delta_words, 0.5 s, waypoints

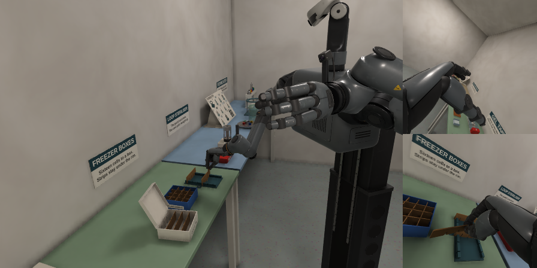R -4 622 1257, -35 93 9, -67 -32 67, 0, tips 16 39 123, 24 50 124, 6 45 64, -14 43 57. L 107 123 488, -98 17 7, 10 24 96, 96, tips 17 13 122, 29 -106 123, 6 -107 125, -18 -107 121. Camera 757, -2 33 94, 100 7 0

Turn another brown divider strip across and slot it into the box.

R left 29 up 5 near 55 tipaway 6 ccw 16 tipleft 12 open 1t504513495i499488495m500500500r500500500 L right 0
